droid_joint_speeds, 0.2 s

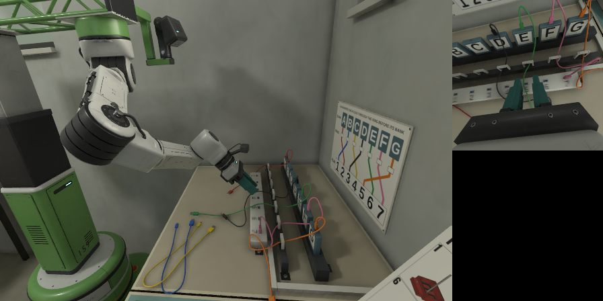R joints 70 78 -139 130 -1 -62 -81, 764 -46 127, 66 0 -75, -1 -100 -1, 23. Torso joints 503. Base. Camera 751 -680 514, -10 93 -36, 99 9 -6

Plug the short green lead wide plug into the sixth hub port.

[-0.15, 0.41, 0.00, 0.55, 1.27, -0.20, -0.03, 0.76, 0.000, 0.000, 0.000, 0.00]
